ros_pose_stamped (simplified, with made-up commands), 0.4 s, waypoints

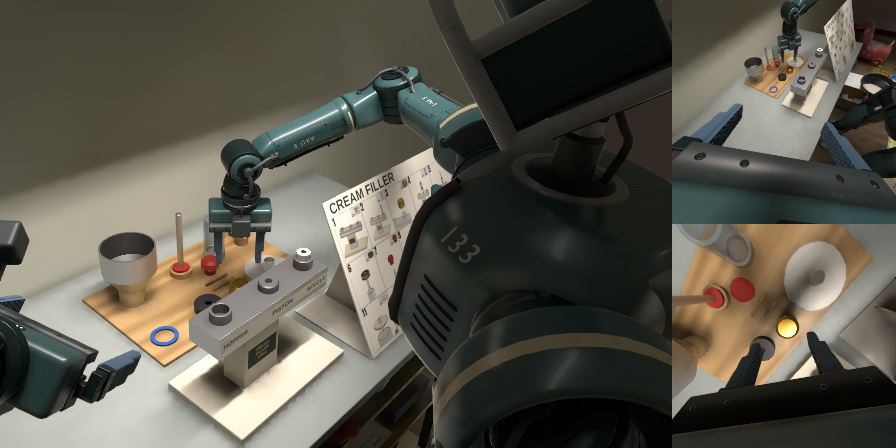R 433 -412 107, 3 -7 -100, -96 -30 -1, 62. L 458 120 375, 1 -83 -56, -96 15 -24, 110. Base. Camera 209 496 761, 4 -85 -52, -99 -11 10
right_pose: {position: {x: 0.4329, y: -0.4122, z: 0.1072}, orientation: {x: 0.804, y: -0.593, z: 0.034, w: 0.018}}
right_gripper: {position: 0.0624}
left_pose: {position: {x: 0.4575, y: 0.1195, z: 0.3747}, orientation: {x: 0.532, y: -0.706, z: 0.378, w: 0.275}}
left_gripper: {position: 0.1100}
base: {forward: 0.0000, left: 0.0000, turn_left: 0.000}

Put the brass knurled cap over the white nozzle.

right_pose: {position: {x: 0.4307, y: -0.4163, z: 0.0628}, orientation: {x: 0.812, y: -0.583, z: 0.002, w: 0.006}}
left_pose: {position: {x: 0.4575, y: 0.1196, z: 0.3746}, orientation: {x: 0.532, y: -0.706, z: 0.378, w: 0.276}}
base: {forward: -0.0002, left: 0.0000, turn_left: 0.000}
